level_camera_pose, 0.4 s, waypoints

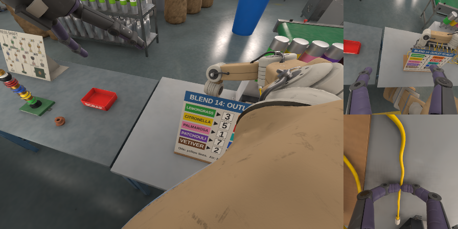R 232 649 472, 20 98 1, -4 0 100, 0, tips 0 -9 129, 0 7 130. L -133 146 287, 33 82 48, 94 -25 -22, 126, tips 0 75 146, 0 -74 147. Base. Head -45 52. Camera 648, 0 79 61, 100 0 0
R558662368520598501496500600000t500500500i500500500 L467537322533582548594475478126t500500500i500500500 B500500500 E500500

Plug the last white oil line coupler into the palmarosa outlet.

R545662369520598500498500600000t500504498i500492496
